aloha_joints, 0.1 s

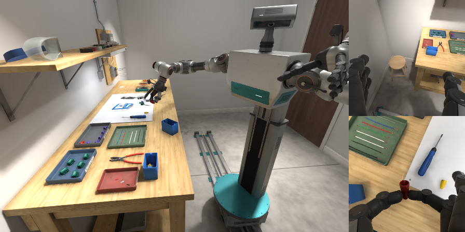R joints 46 73 -40 111 -112 74 -63, 558 -406 134, 50 3 -87, 9 -100 1, 7, tips 0 -16 129, 23 84 142, 0 9 131, -23 84 142. L joints -12 78 76 142 -84 90 -59, 352 365 415, 86 -12 -50, -19 -98 -9, 126, tips 0 76 145, 23 -74 147, 0 -74 147, -23 -74 147. Torso joints 752. Base. Camera 908 616 543, -40 -80 -44, -89 46 -2
[-0.217, 1.361, 1.325, 2.478, -1.473, 1.576, -1.036, 1.00, 0.000, 0.076, 0.145, 0.023, -0.074, 0.147, 0.000, -0.074, 0.147, -0.023, -0.074, 0.147, 0.809, 1.276, -0.702, 1.929, -1.962, 1.298, -1.101, 0.05, 0.000, -0.016, 0.129, 0.023, 0.084, 0.142, 0.000, 0.009, 0.131, -0.023, 0.084, 0.142, 0.752, 0.000, 0.000, 0.000]

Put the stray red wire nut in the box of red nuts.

[-0.217, 1.360, 1.325, 2.477, -1.474, 1.576, -1.037, 1.00, 0.000, 0.076, 0.145, 0.023, -0.074, 0.147, 0.000, -0.074, 0.147, -0.023, -0.074, 0.147, 0.836, 1.196, -0.714, 2.034, -2.051, 1.371, -0.945, 0.00, 0.000, -0.012, 0.127, 0.023, 0.082, 0.143, 0.000, 0.003, 0.128, -0.023, 0.082, 0.143, 0.752, 0.000, 0.000, 0.000]
